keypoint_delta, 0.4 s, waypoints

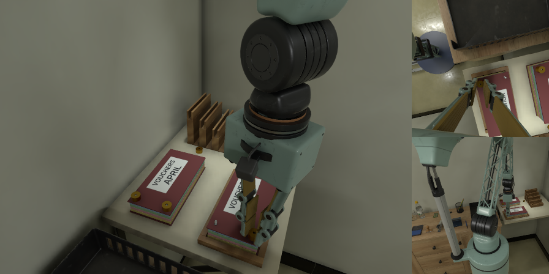R 99 436 328, 0 100 0, -72 0 70, 19. Camera 510, 0 57 83, 100 -1 0

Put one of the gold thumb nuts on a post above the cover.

R500500500476500496525500503
